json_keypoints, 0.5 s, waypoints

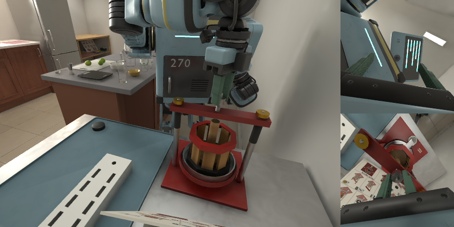R 525 -3 1166, 0 0 -100, -62 78 0, 27. L 193 113 1234, -18 -58 79, 57 59 56, 110. Base. Camera 897 -156 1337, -86 7 -50, 6 100 3
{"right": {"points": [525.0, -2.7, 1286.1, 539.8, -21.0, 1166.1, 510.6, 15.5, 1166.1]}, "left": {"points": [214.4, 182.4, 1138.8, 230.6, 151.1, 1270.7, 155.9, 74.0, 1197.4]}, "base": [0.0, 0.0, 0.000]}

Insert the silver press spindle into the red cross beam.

{"right": {"points": [525.1, -2.6, 1279.3, 535.2, -17.6, 1159.4, 515.9, 12.0, 1159.3]}, "left": {"points": [214.3, 182.5, 1138.8, 230.5, 151.2, 1270.6, 155.8, 74.0, 1197.4]}, "base": [0.1, -0.1, 0.000]}
